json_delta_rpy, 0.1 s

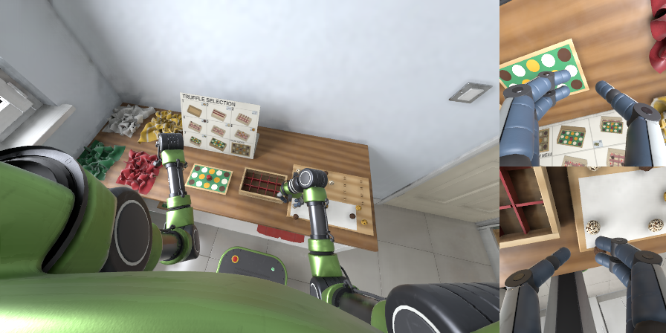R 414 -100 889, -4 -17 -98, -2 -99 17, 31, tips 0 -24 145, 12 24 146, -12 23 147. L 452 449 942, 0 0 -100, 39 92 0, 32, tips 0 25 145, 12 -24 146, -12 -24 147. Base. Camera 97 16 1709, 48 11 -87, 23 -97 0

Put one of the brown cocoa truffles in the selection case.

{"right": {"position": {"x": -11.3, "y": -10.2, "z": -4.3}, "rotation": {"roll": -0.7, "pitch": -0.8, "yaw": 0.2}, "grip": 0.24}}
